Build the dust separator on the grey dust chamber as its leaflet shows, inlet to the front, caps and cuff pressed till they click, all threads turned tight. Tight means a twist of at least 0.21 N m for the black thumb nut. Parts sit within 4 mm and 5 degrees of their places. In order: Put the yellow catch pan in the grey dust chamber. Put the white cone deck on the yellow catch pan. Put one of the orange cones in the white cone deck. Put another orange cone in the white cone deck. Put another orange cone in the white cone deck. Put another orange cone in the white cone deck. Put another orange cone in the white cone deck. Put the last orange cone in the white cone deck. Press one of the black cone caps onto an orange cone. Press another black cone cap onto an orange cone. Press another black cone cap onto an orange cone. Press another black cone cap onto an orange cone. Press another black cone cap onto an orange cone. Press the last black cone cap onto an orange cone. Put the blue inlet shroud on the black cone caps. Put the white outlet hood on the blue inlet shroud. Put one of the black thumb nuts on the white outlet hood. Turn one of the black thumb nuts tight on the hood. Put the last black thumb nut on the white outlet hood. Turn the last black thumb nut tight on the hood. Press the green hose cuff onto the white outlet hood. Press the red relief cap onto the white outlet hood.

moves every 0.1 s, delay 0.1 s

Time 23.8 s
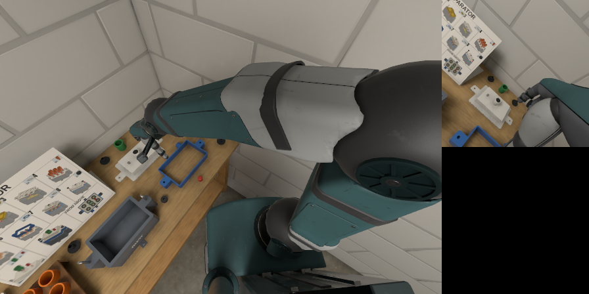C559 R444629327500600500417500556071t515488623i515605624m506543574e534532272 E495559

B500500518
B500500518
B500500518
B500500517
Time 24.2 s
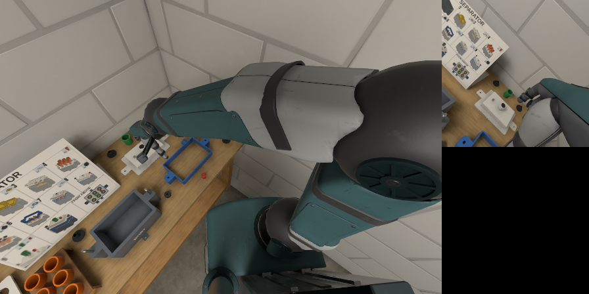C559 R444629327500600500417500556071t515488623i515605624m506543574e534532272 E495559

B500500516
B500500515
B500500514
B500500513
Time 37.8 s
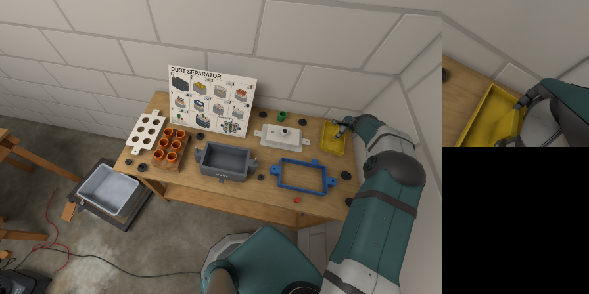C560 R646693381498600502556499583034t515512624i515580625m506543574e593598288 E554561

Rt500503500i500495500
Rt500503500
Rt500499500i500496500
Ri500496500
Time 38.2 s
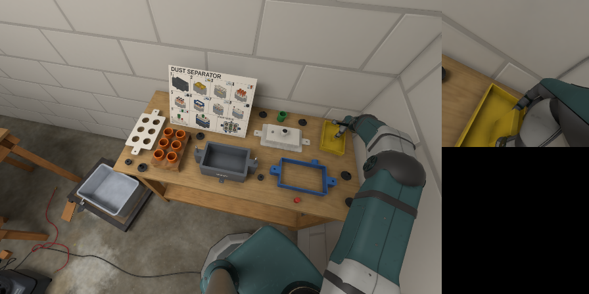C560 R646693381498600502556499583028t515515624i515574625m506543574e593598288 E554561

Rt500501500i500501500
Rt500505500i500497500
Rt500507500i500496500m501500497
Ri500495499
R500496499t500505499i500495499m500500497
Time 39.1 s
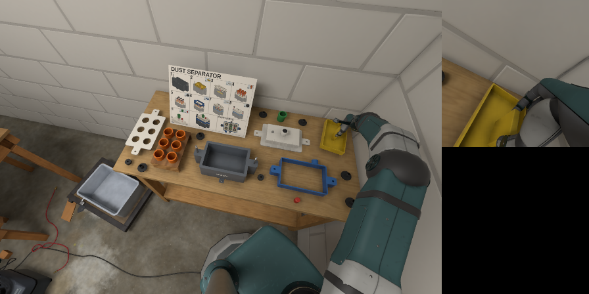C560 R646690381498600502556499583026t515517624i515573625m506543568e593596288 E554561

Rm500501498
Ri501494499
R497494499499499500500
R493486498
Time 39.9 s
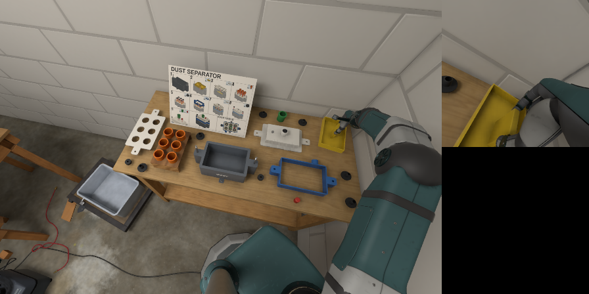C560 R637681378498600502553500585026t516517624i515573625m507544566e589585286 E554561

R458480490497487495500
R458483490496485494500
R458483490496483493500
R457483490497483492500t499506499
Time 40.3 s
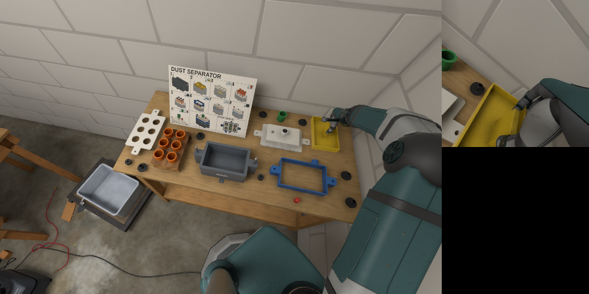C560 R621673373506600498536500593026t516517624i515573625m507544566e580570282 E554561

R454484490497483492500
R453485489498483493500
R453485488498483492500
R452485487499482492500
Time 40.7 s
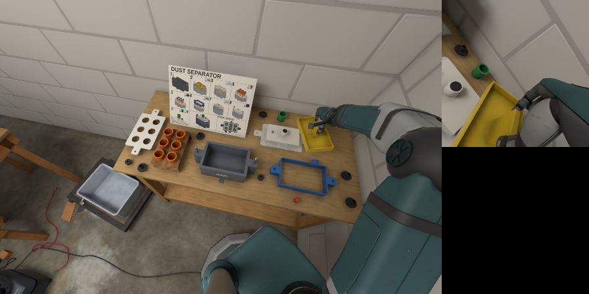C560 R603666369518598498512499599026t515517624i515573625m507544566e571560277 E554561

R451485487499482492500
R450485488500483493500
R450486487500483493500
R451486487501483493500
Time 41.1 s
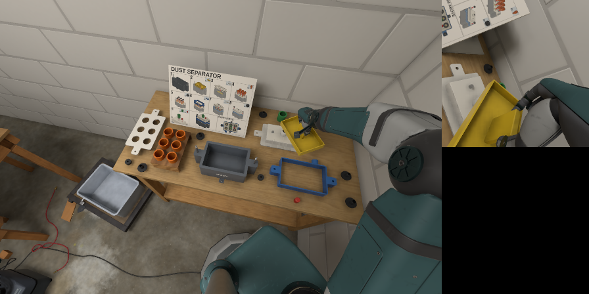C560 R583660364529596505486499599026t515517624i515573625m507544566e562551270 E554561

R452486487502482492500
R453487487502482492500
R454488487503483493500
R456488487503484493500
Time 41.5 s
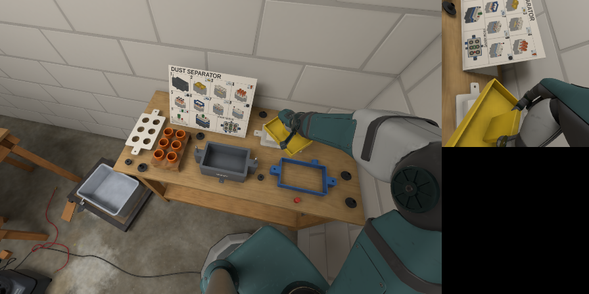C560 R565654359538591516461500592026t515517624i515573625m507544566e554544262 E554561

R458489487504483492500
R459491487505483492500
R461493488506484492500
R463494489506484492500
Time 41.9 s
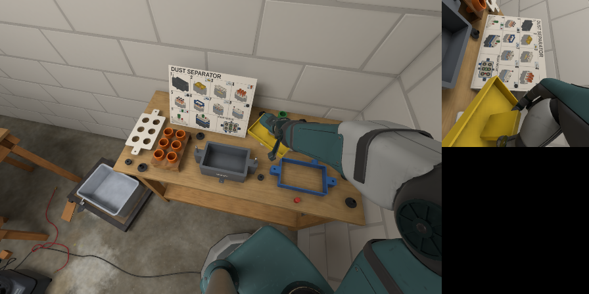C560 R548650354542585532440500580026t515517624i515573625m507544566e548540255 E554561

R466495489507485492500
R468496489508485492500
R470497489509486492500
R472499489510486492500
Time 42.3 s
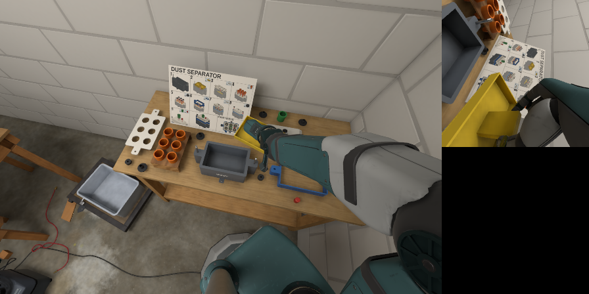C560 R535647350543575550424500565026t515517624i515573625m507544566e544538251 E554561

R475500490512487492500
R477501492513488492500
R480502493513489493500
R483504493514490492500
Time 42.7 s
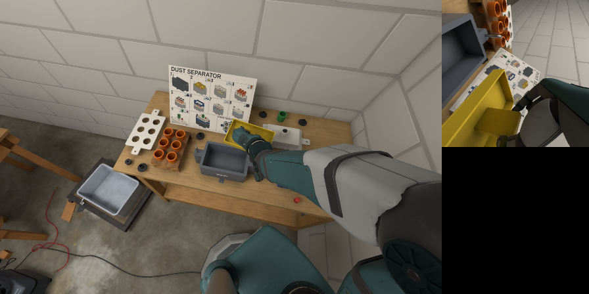C560 R525647347540560569413500550026t515517624i516573625m507544566e541539251 E554561

R482504492512491494500
R478504492508492497500
R472508492500494500500
R466515491491495504500
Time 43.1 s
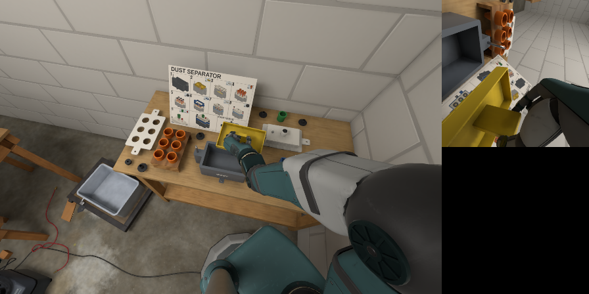C560 R516648345535547581408500539026t515517624i516573625m507544566e537541255 E554561

R467523492486498506500
R475531494485501506500t501506500
R485533497489502505500
R493527498494501503500
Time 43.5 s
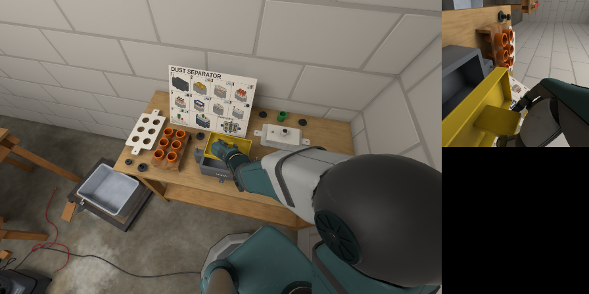C560 R505660342529563572407500538026t515517624i516573625m507544566e532544259 E554561

R497517498
hold
hold
hold
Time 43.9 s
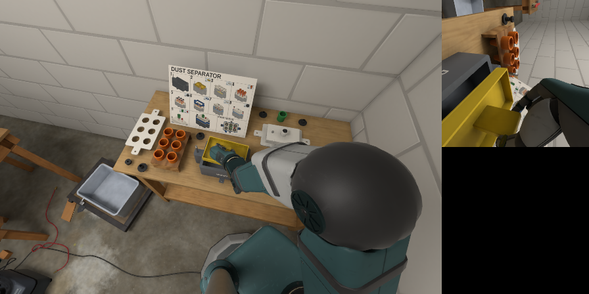C560 R504666342529566570408500538026t516517624i516573625m507544566e530548264 E554561

hold
R500503497502498499500
R500508495504497497500
R500515494505496497500
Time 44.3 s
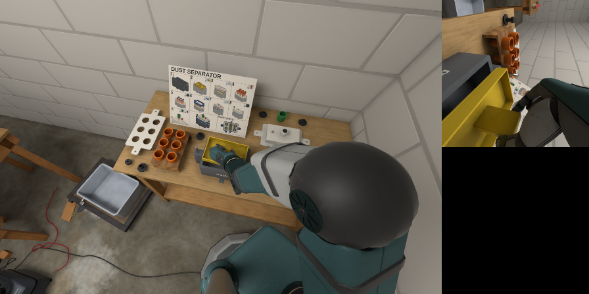C560 R503667341529564571407500537026t516517624i516573625m507544566e529548264 E554561

R499521495505497498500
R499527497
R500531499t498506499
R500532500
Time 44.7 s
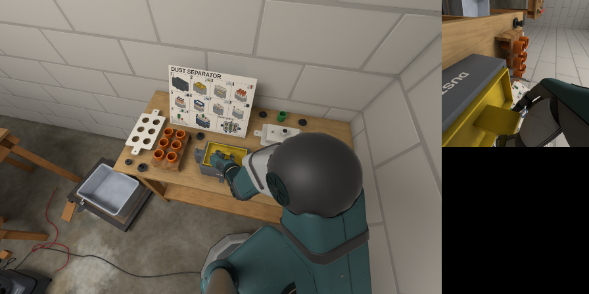C560 R503676340528560575406500534026t516517624i516573625m507544566e526555271 E554561

R501531499
R500526500
R501520501
R501514503
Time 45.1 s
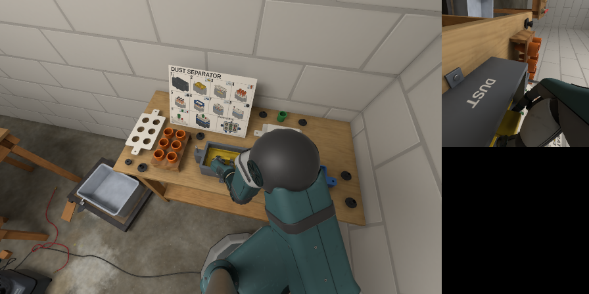C560 R503688340528560575406501534026t515517624i516573625m507544566e522565280 E554561

R502510504
R501506504500500500500
hold
Rt502506499
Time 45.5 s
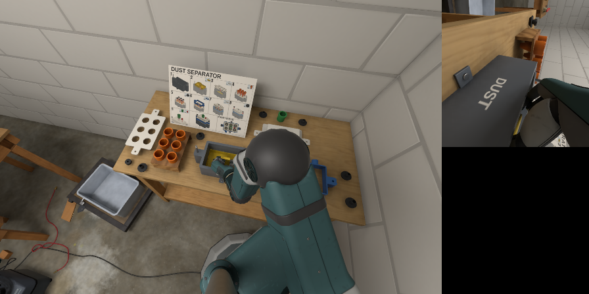C560 R504692341528559575406501535026t514517624i515573625m507544566e521570284 E554561

hold
Rt501505500i500496500
Rt500502500i500499500
Rt500499500i500501500
Rt500497500i500503500
R501500500500500500500t500495500i500505500
Rt501493500i500509500m500499504
Rt501496500i500507500m500499505
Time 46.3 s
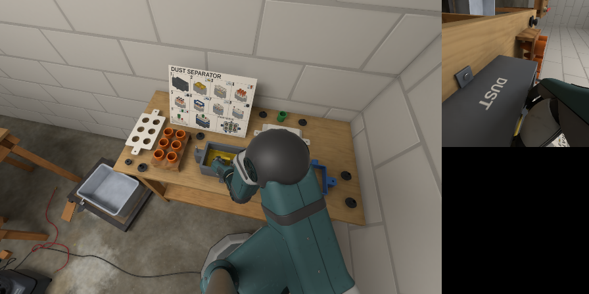C560 R504692341528559575406501535032t514514624i515577625m507544566e521570284 E554561

R500500500m500500506
Rm500500504
Rm500500503
hold
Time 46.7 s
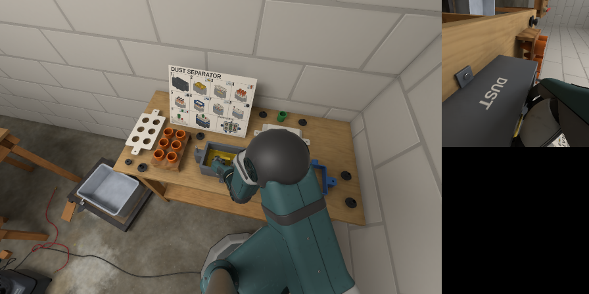C560 R504692341528559575406501535037t515510624i515582625m506543573e521570284 E554561

hold
R500489500t500501500
R500476500
R500462499
R500454500
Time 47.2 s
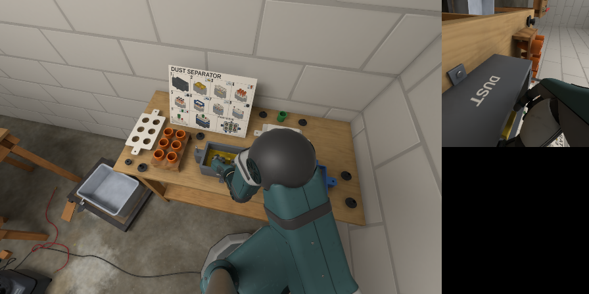C560 R504688341528559575406501535037t515511624i515582625m506543574e522566281 E554561

R500452500
R501455500
R501464500
R501476500
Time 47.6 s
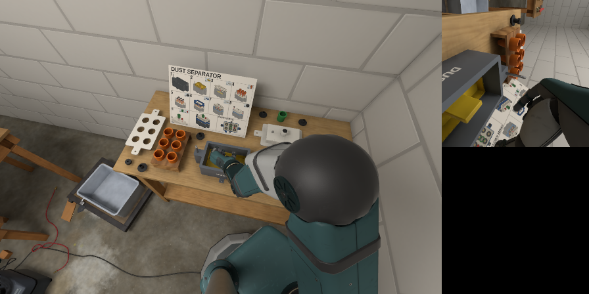C560 R504669341528559575406501535037t515511624i515582625m506543574e528551268 E554561

R500488501
R500496501
hold
hold
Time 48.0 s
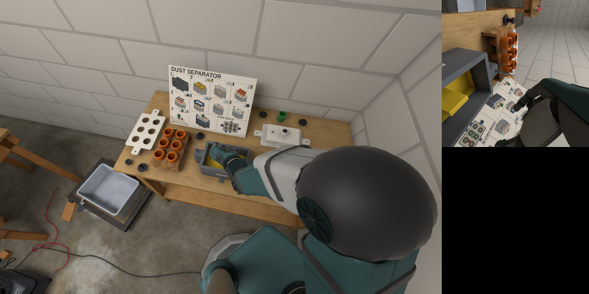C560 R504662341528559575406501535037t515511624i515582625m506543574e530546262 E554561

B500500498
B500500492
B500500483
B500500473
R501500500 B500500464
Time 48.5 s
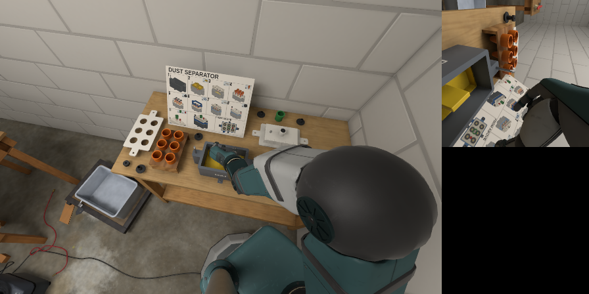C560 R504662341528559575406501535037t515511624i515582625m506543574e530546262 E554561

B500500456
R501500500 B500500448
B500500441
R501500500 B500500434
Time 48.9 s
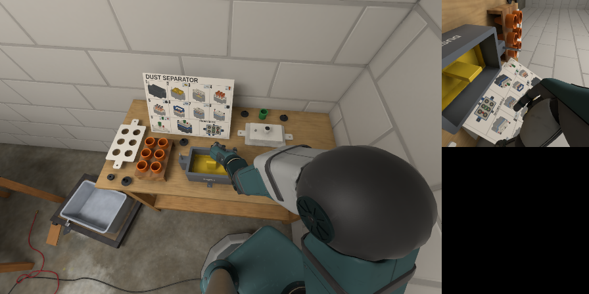C560 R504662341528559575406501535037t515511624i515582625m506543574e530546262 E554561

B500500429
R501499500 B500500424
B500500420
R501500500500500500500 B500500417
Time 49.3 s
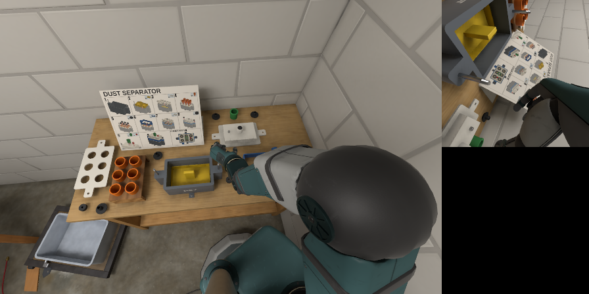C560 R504662341529559575406501535037t515511624i515582625m506543574e530546262 E554561

B500500415
R501500500 B500500414
B500500415
B500500416
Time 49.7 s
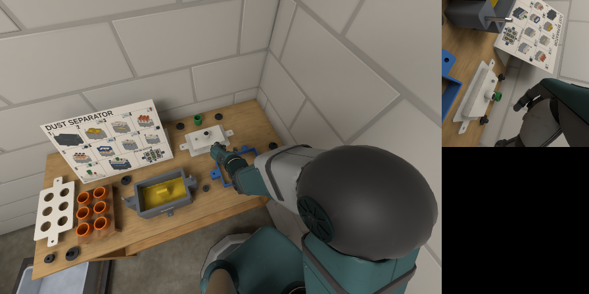C560 R504662341529559575406501535037t515511624i515582625m506543574e530546262 E554561

B500500418
B500500421
B500500425
B500500431
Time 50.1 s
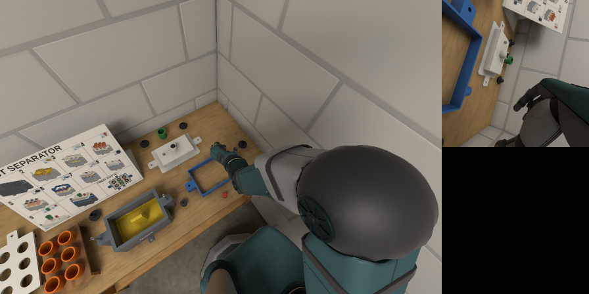C560 R504662341529559575406501535037t515511624i515582625m506543574e530546262 E554561

B500500437
B500500444
R500500499 B500500451
R499500499 B500500460
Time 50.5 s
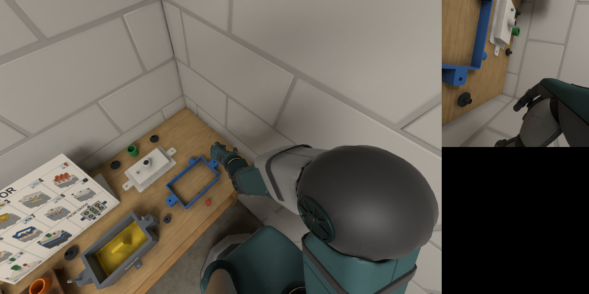C560 R504662341529559575406501535037t515511624i515582625m506543574e530546262 E554561

B500500468
B500500477
B500500486
R499499500 B498500495
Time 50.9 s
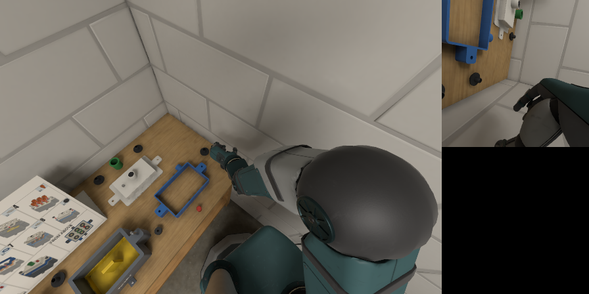C560 R504662341528559575406501535037t515511624i515582625m506543574e530546262 E554561

B488500500
B472500501
B457500501
B451500501
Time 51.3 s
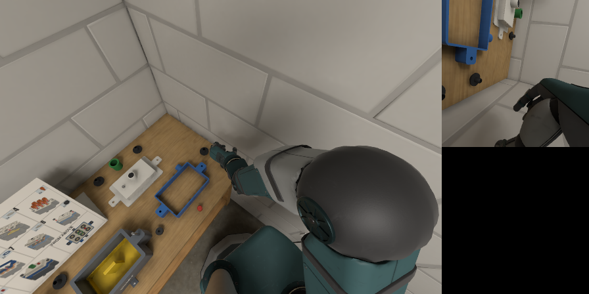C560 R503662341528560575406501535037t515511624i515582625m506543574e529546261 E554561

R500500499 B456500501
B468500500
B485500500
B497500503
